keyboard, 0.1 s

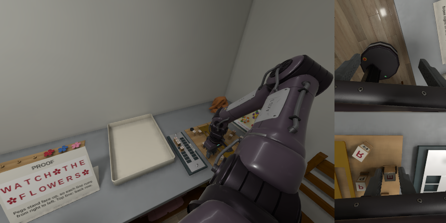R 257 632 461, 0 100 0, -87 -1 -48, 30. L -470 374 -32, 0 100 0, -1 0 100, 110. Base. Camera 666, 0 58 82, 100 0 0

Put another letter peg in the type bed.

R> x30
